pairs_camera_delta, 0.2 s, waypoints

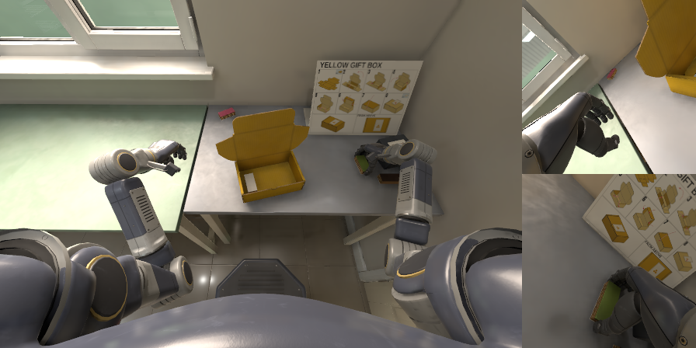R 424 -43 763, 0 53 85, -10 -84 53, 78, tips 15 2 125, 21 95 126, 4 96 126, -12 93 121, -28 94 107. L -280 -39 634, 3 38 92, -17 91 -37, 32, tips 14 -24 124, 21 -70 125, 4 -71 125, -13 -71 122, -28 -73 109. Base. Head 0 58. Camera 645, 0 -53 -85

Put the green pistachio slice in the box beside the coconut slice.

R: position x=+0 y=+0 z=+0 grip=-17 thumb thumb_x=+1 thumb_y=+8 thumb_z=+1 index index_x=+0 index_y=-4 index_z=+1 middle middle_x=+0 middle_y=-2 middle_z=+0 ring ring_x=+0 ring_y=-1 ring_z=+0 little little_x=+0 little_y=+0 little_z=+0 | L: position x=+0 y=+0 z=+0 grip=+1 thumb thumb_x=+0 thumb_y=+0 thumb_z=+0 index index_x=+0 index_y=+0 index_z=+0 middle middle_x=+0 middle_y=+0 middle_z=+0 ring ring_x=+0 ring_y=+0 ring_z=+0 little little_x=+0 little_y=+0 little_z=+0 | base forward=+0 left=+0 turn_left=+0.0
